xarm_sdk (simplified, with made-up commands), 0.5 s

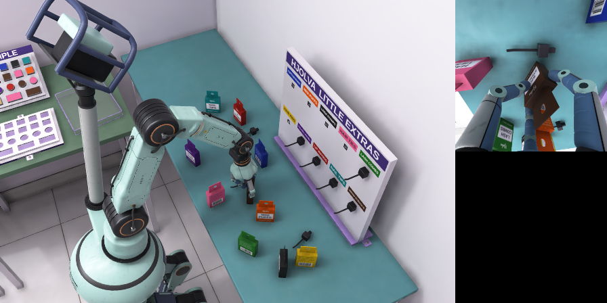R 404 15 893, 9 -5 -99, 84 -53 11, 47, tips 0 -10 146, 38 19 148, -38 19 148. Base. Camera -35 -839 2231, 26 59 -76, 91 -42 -2
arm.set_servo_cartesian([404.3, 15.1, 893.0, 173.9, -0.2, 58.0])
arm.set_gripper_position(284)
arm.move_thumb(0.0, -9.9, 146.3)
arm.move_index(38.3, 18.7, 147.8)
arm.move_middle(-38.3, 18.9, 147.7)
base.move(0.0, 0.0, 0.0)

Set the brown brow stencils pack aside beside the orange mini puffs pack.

arm.set_servo_cartesian([395.7, 11.2, 902.2, 174.0, -0.2, 58.0])
arm.set_gripper_position(188)
arm.move_thumb(0.0, -10.0, 146.3)
arm.move_index(21.8, 15.5, 145.0)
arm.move_middle(-21.6, 14.7, 145.4)
base.move(0.2, 0.0, 0.0)
